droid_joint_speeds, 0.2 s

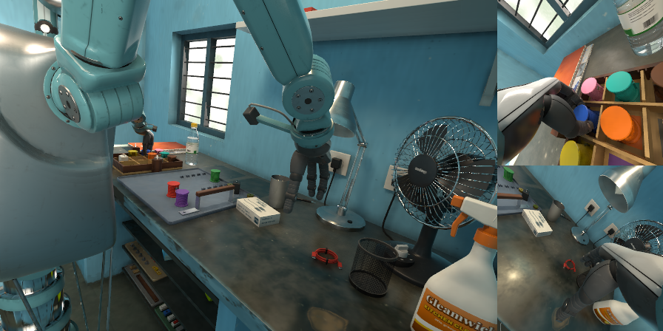R joints 24 147 -57 127 -1 15 118, 302 -500 206, 0 0 -100, 100 0 0, 96, tips 15 -12 123, 21 106 124, 4 106 125. L joints 48 51 -37 87 27 -79 57, 576 454 53, 2 5 -100, -80 -60 -4, 28, tips 15 -24 124, 21 -66 125, 3 -68 125. Torso joints 329. Base. Camera -135 -672 376, 79 56 -25, 60 -79 13

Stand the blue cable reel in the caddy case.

[0.00, 0.00, 0.00, 0.00, 0.00, 0.00, 0.00, 0.00, 0.000, 0.000, 0.000, 0.000, 0.000, 0.000, 0.000, 0.000, 0.000, 0.01, 0.00, 0.00, 0.01, 0.00, -0.01, 0.00, 0.86, 0.000, 0.000, 0.000, 0.000, 0.000, 0.000, 0.000, 0.000, 0.000, 0.000, 0.000, 0.000, 0.00]
